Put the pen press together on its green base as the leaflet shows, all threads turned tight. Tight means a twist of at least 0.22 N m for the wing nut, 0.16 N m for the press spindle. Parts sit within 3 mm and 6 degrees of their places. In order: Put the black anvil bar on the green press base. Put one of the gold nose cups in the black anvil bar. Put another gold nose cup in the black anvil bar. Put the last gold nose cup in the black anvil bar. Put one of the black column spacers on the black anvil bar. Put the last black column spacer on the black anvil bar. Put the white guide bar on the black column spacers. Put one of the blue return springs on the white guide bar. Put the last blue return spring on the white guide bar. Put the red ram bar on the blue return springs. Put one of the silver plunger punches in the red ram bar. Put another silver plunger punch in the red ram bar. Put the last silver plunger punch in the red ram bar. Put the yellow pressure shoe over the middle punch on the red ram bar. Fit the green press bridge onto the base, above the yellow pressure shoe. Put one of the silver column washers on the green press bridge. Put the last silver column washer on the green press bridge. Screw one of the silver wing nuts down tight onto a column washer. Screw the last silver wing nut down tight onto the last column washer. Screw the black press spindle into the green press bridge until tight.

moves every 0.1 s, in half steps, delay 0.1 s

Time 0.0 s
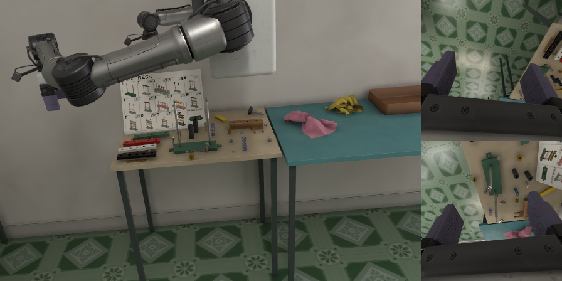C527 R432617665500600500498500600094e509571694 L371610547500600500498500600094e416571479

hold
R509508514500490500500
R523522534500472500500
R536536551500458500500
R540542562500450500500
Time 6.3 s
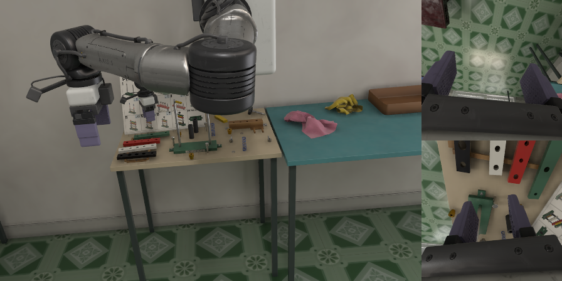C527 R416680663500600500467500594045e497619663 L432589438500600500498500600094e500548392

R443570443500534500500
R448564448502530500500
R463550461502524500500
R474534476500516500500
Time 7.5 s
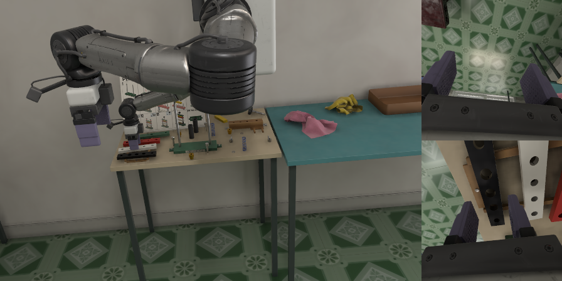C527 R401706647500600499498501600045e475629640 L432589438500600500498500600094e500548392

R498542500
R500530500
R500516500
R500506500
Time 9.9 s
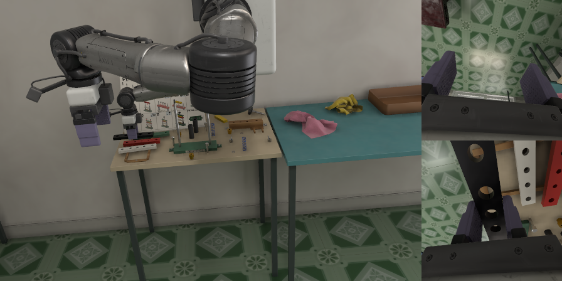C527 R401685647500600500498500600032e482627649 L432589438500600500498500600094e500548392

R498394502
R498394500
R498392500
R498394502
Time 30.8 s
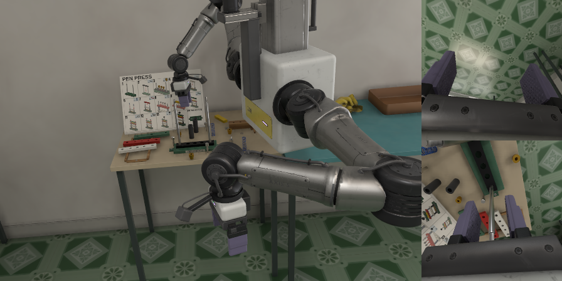C527 R462666654510599497484498401038e507563680 L498649420500600500471500596094e576608394

R502598454499506497500
R502596454499506497500e440592523
R502594454501506498500e450600521
R500588457501506498500
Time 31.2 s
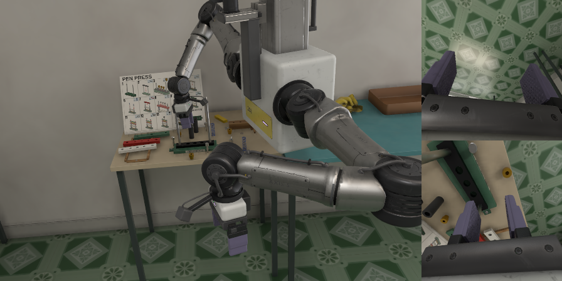C527 R462687644512599496479499402038e494583685 L498649420500600500471500596094e576608394

R500570466501504498500
R501548476501502498500
R502526488
hold
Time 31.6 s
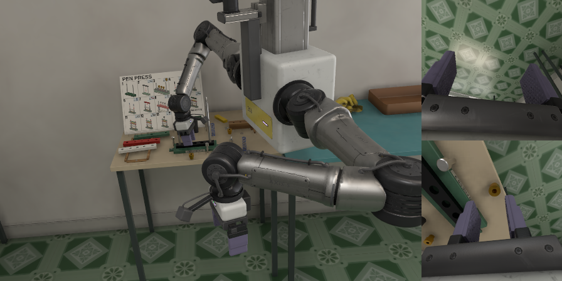C527 R463700637513599497477500403038e491598687 L498649420500600500471500596094e576608394

hold
hold
R503524499
R505546498
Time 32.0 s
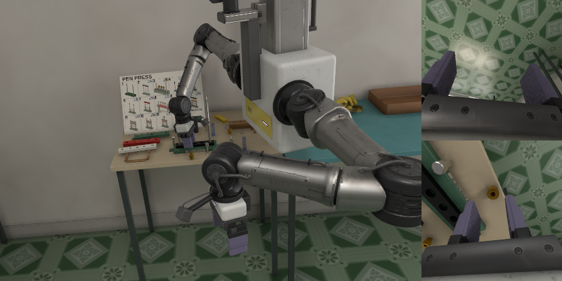C527 R463701637513599497477500403038e491598687 L498649420500600500471500596094e576608394

R506552497
R506544497
R505536498
R504528500
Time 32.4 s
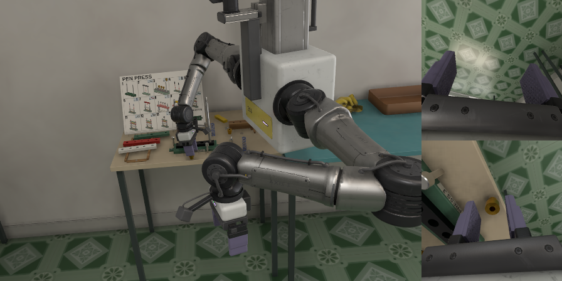C527 R464712637513599497477500403038e490609687 L498649420500600500471500596094e576608394

hold
R500504500
hold
R500500500500502500462
hold
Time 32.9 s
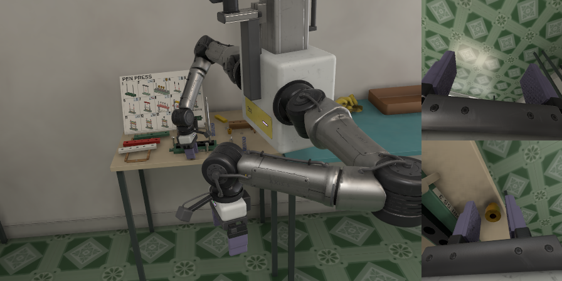C527 R464714637513599497476500403038e490611687 L498649420500600500471500596094e576608394

R500500500500500500500
hold
hold
hold
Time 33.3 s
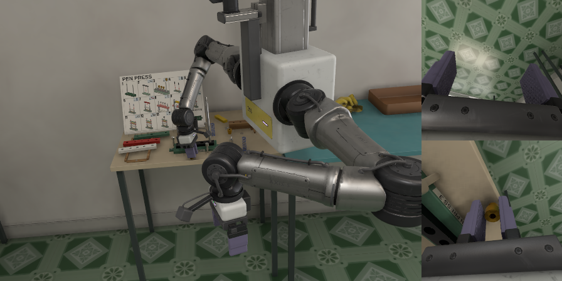C527 R464714637513599497476500403021e490611687 L498649420500600500471500596094e576608394

hold
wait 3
R500466500
R500432504
R501406516
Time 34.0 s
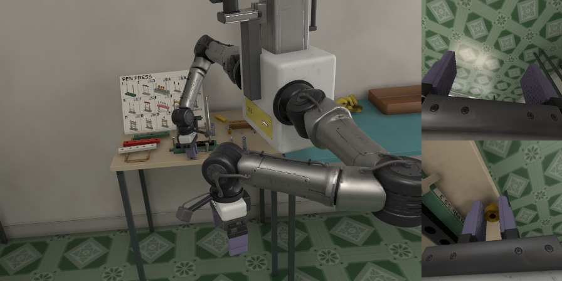C527 R464709636513599497476500403021e491604687 L498649420500600500471500596094e576608394

R503398524
R504394527
R503396529
R503396529500506500500
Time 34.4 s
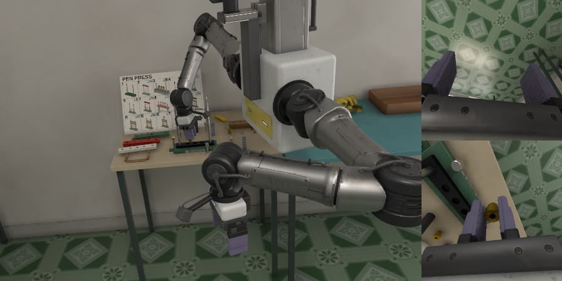C527 R465688641513599497476500403021e495577683 L498649420500600500471500596094e576608394

R504396527500512500500
R504396527499520497500
R504396527499528497500
R503396529500538500500
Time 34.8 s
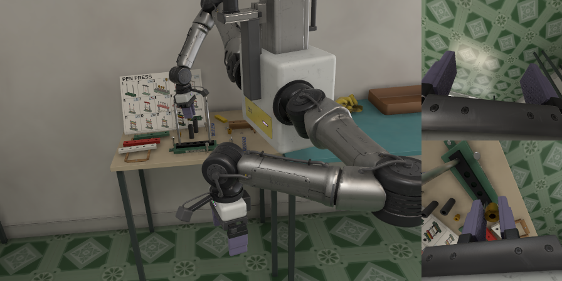C527 R466665647513599495466500406021e508556676 L498649420500600500471500596094e576608394

R503396529500546500500
R502402526500554500500e586466478
R501410523500556500500e589496495
R501420523498558499500e583520510
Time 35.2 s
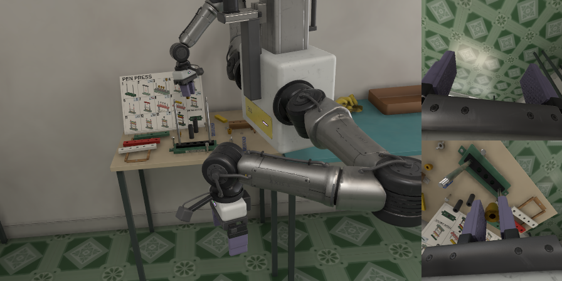C527 R466646652510599492440500420021e523548671 L498649420500600500471500596094e576608394

R501434523499558497500e571536519
R501458523501558498500e555546524
R500490522501554498500e538556531
R501542516500540500500e512556533
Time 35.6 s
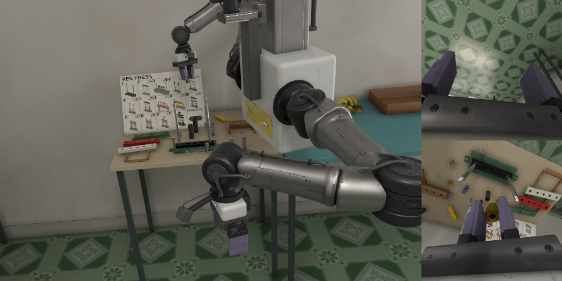C527 R467632657506599488412500452021e538554674 L498649420500600500471500596094e576608394

R500586509500524500500
R501606503
R500608500
R500608500502500501500
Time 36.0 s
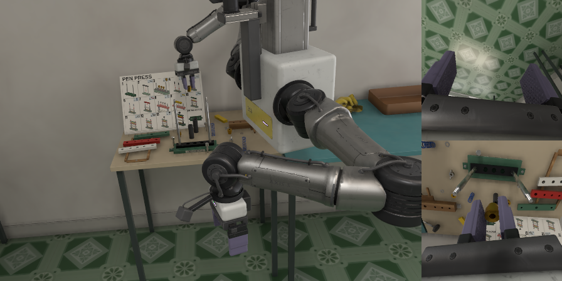C527 R467650659504599486404500471021e534566682 L498649420500600500471500596094e576608394

R500608500e436526518
R500608500e433530516
R500608500
R500606500
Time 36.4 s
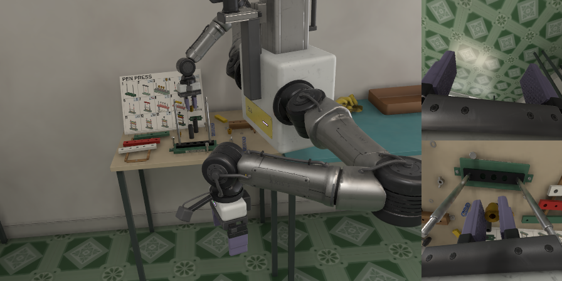C527 R467673659504599486404500471021e520573686 L498649420500600500471500596094e576608394

R500606500
R500602500
R500594500
R500572500
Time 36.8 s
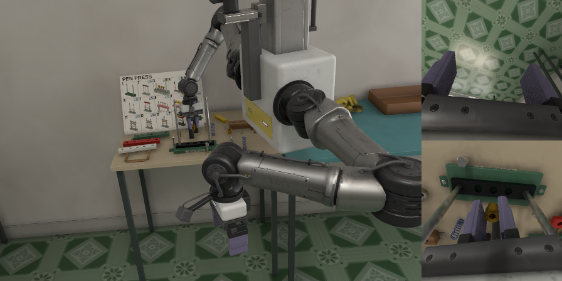C527 R467695659504599486404500471021e508586689 L498649420500600500471500596094e576608394

R500548500
R499522502
hold
hold
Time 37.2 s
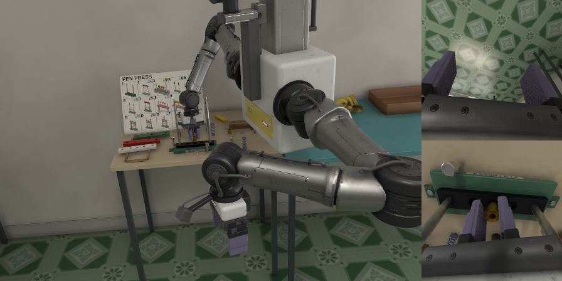C527 R467704659504599487404500471021e505591689 L498649420500600500471500596094e576608394

hold
R500500500
R500504500
R501508503
R501510503
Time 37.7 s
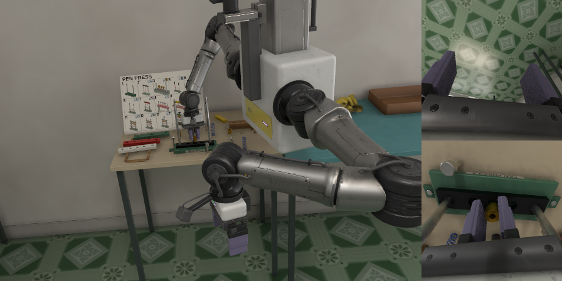C527 R467705659504599487404500471021e504591689 L498649420500600500471500596094e576608394

R500510500
R499510497
R498510499
R500510500
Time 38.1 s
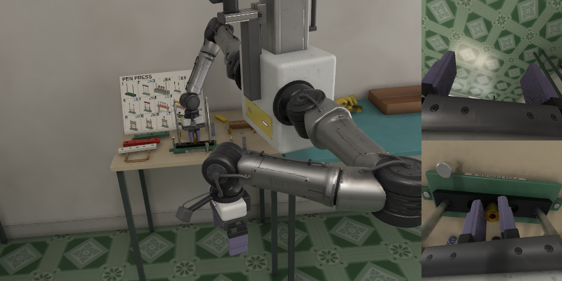C527 R467708659504599487404500471021e503593689 L498649420500600500471500596094e576608394

R500510500
R500510500
R500510500
hold
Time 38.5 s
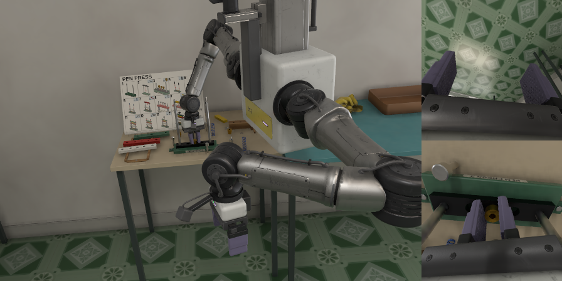C527 R467710659504599487404500471021e502595689 L498649420500600500471500596094e576608394

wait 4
R502502501
hold
hold
R500500500
hold
hold
hold
R500500500500500500510
hold
hold
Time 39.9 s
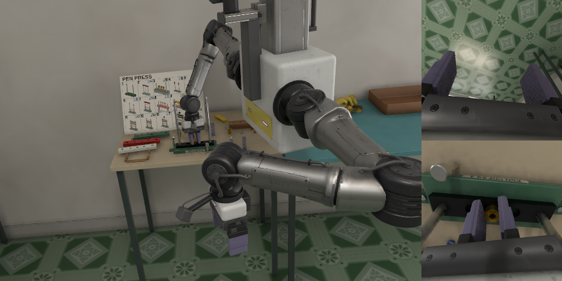C527 R467710660504599487404500471021e502595689 L498649420500600500471500596094e576608394

hold
hold
hold
R500494500
R501476503
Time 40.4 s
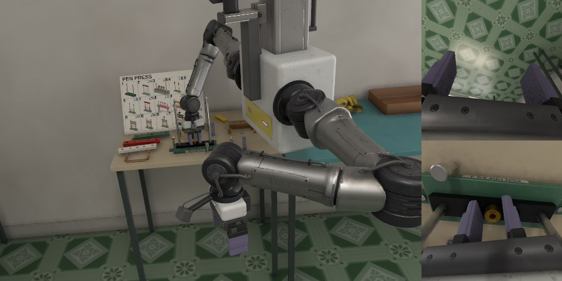C527 R467710659504599487404500471031e502595689 L498649420500600500471500596094e576608394

R499464506
R499466506
R499478502
R500490500
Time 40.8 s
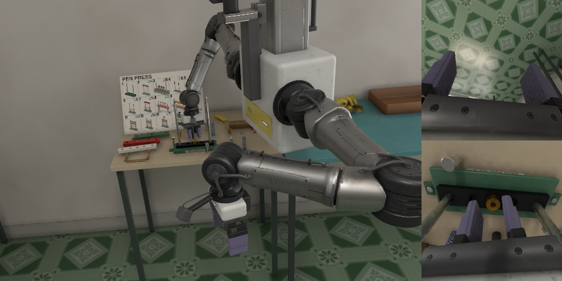C527 R467703660504599487404500471031e505590689 L498649420500600500471500596094e576608394

hold
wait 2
Re497500501 L500494500e500494500
R500502500e493498501 L500484500e500484500
Re487496502 L500476500e500476500
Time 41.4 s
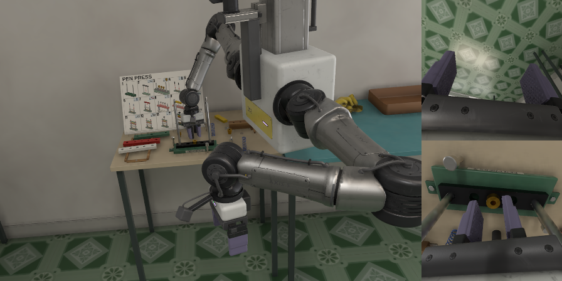C527 R467703660504599487404500471031e505589689 L498648420500600500471500596094e576606394

Re484494501 L500472500e500470500
Re484492501 L500466500e500464500
Re482492500 L500462500e500462500
Re482492500 L500462500e500462500
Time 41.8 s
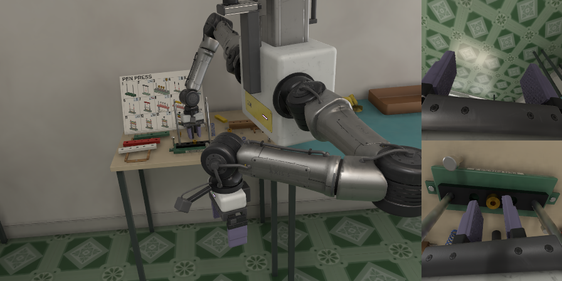C527 R467703661504599487404500471031e501587689 L498641420500600500471500596094e576599394

Re482492500 L500464500e500462500
R500500500e485492499 L500466500e500464500
Re489494499 L500472500e500470500
R500498500e492494498 L500478500e500478500
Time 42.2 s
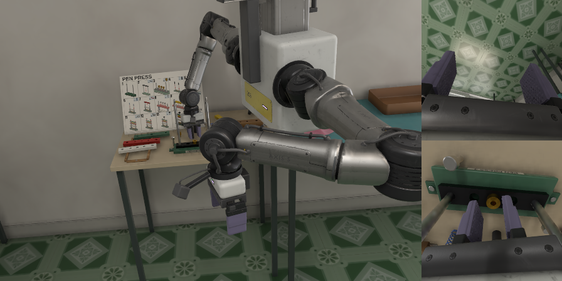C527 R467703660504599487404500471031e499586689 L498635420500600500471500596094e576593394

L500486500e500488500
hold
hold
R500470518507514499507
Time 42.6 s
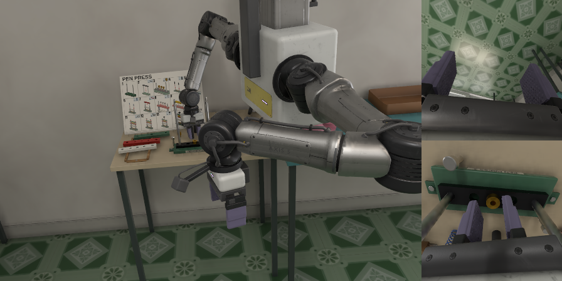C527 R467703660504599487404500471031e498585689 L498632420500600500471500596094e576590394

R498440538514526499500
R496420554519534499500
R492422562520538497500
R478446568522544496500
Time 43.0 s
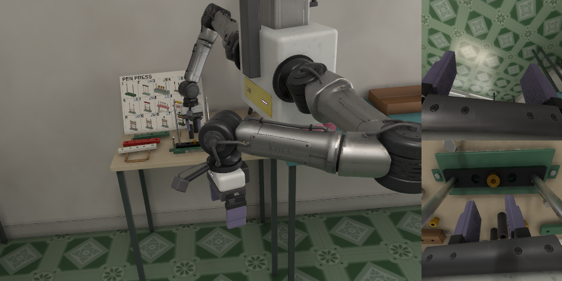C527 R466690669503600497400503491038e504573689 L498631420500600500471500596094e576590394

R461480570524548497500
R445518566523546499500
R438546562522542498500
R436558557520538497500
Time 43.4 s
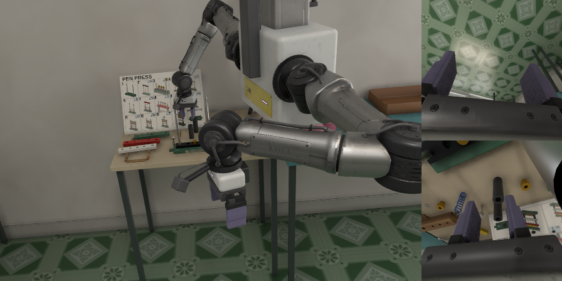C527 R457688683506599512403503524038e500579689 L498631420500600500471500596094e576590394

R441556552520534497500
R453544541517526498500
R467530528512518499500
R484516514506510501500
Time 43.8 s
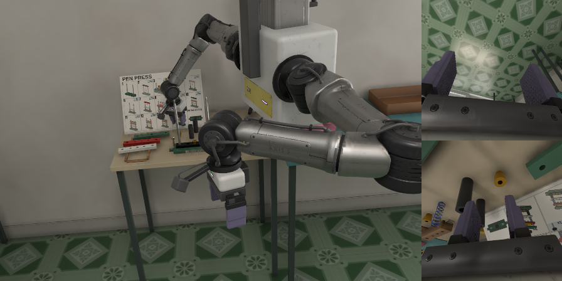C527 R446699693512597522411501546038e493592688 L498631420500600500471500596094e576590394

hold
R499500502
hold
R500504500
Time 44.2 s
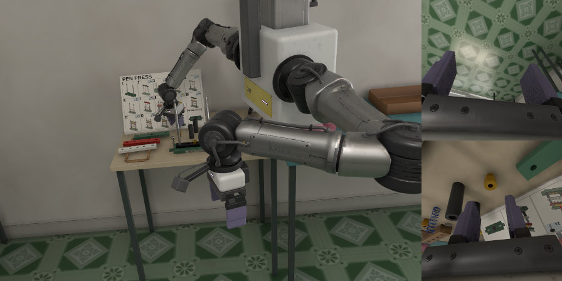C527 R445700694513597523413500549038e492593687 L498631420500600500471500596094e576590394

R503524504
R505546507
R507552508
R505546507
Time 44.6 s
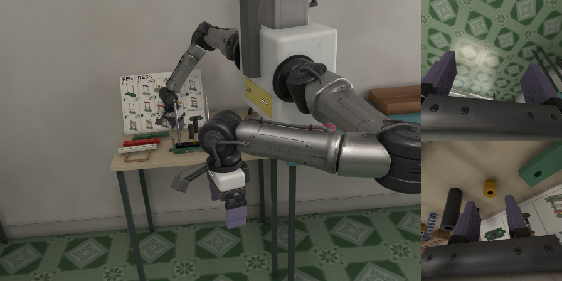C527 R446707696513597523413500549038e490598686 L498631420500600500471500596094e576590394

R504536509
R503526506
R503514504
hold
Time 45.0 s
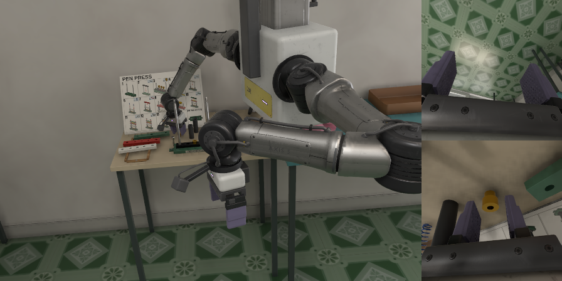C527 R446713697513597523413500549038e489602685 L498631420500600500471500596094e576590394

hold
R500500500500498500462
hold
R500500500500500500500
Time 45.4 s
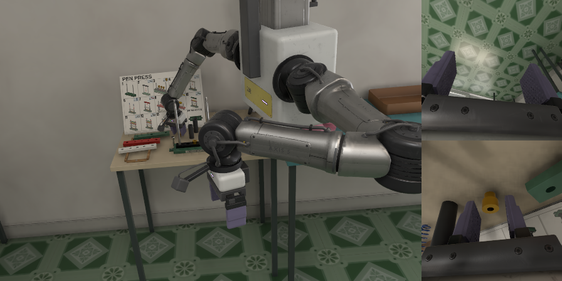C527 R446713697512597523412500548038e488602685 L498631420500600500471500596094e576590394

hold
hold
hold
hold
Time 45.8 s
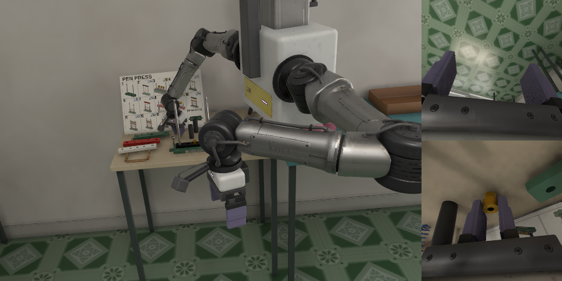C527 R446713697512597523412500548020e488602685 L498631420500600500471500596094e576590394

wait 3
R501466498500498500500
R504432493500490500500
R511410483500474500500
R519404469500458500500
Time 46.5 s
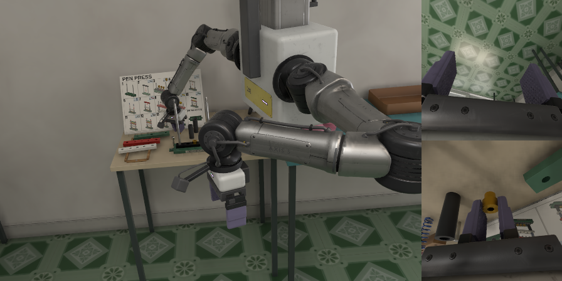C527 R447704696511596524410500543020e493592688 L498631420500600500471500596094e576590394

R523402460498448499500e553412512
R526404459498446499500
R525404461500446500500
R526402459501446498500
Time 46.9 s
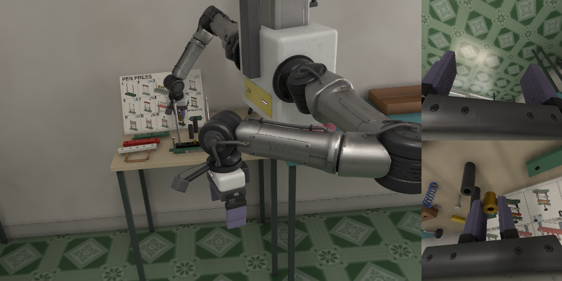C527 R451686689503597526401499512020e501579689 L498631420500600500471500596094e576590394

R524402458499444497500
R524404458498444499500
R524404458500446500500e560420480
R524402458500446500500e563420475
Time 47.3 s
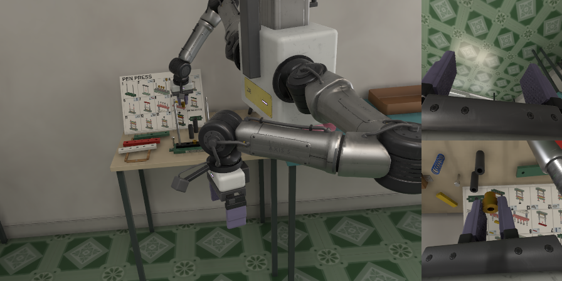C527 R456666680493597525404500472020e512560687 L498631420500600500471500596094e576590394

R524404458498446499500e562418465
R525406457498444499500e561418457
R523416456498444499500e558428454
R521434457500444500500e548444460
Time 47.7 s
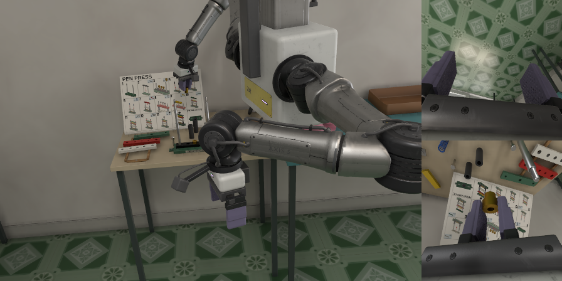C527 R463643670483596520426500433020e528540677 L498631420500600500471500596094e576590394

R512490461500450500500
R500546470500462500500
R491586482498478499500
R486602493e446588551
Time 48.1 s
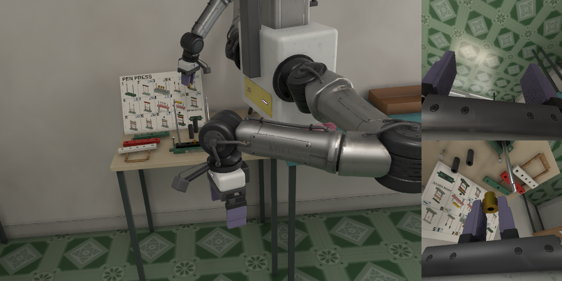C527 R464644662478597513451500413020e525543680 L498631420500600500471500596094e576590394

R485606499e448598547
R485608499e445596539
R485606499e442590528
R485606499e444590520
